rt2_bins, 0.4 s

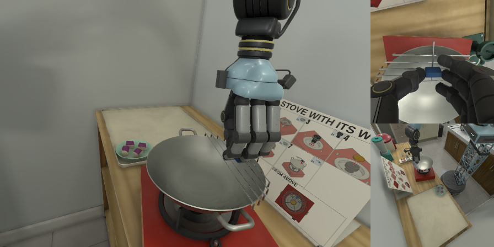R 730 203 221, 3 -9 -100, 12 -99 10, 27, tips 0 -24 176, 30 18 177, 0 27 178, -30 18 177. Base. Camera 558 -128 415, 15 90 -41, 99 -11 12

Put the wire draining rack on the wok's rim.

0 128 128 128 128 128 128 205 128 123 129 128 129 128 128 136 130 128 129 128 128 128 128
